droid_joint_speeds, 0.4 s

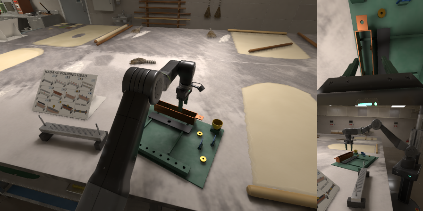R joints 68 63 33 0 84 -80, 263 -689 131, 0 1 -100, -20 98 1, 66. Torso joints 482. Base. Camera -111 -68 677, 53 -59 -61, -74 -67 0

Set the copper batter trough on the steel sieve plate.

[0.06, 0.11, -0.18, -0.01, 0.06, -0.03, 0.40, 0.000, 0.000, 0.000, 0.000]
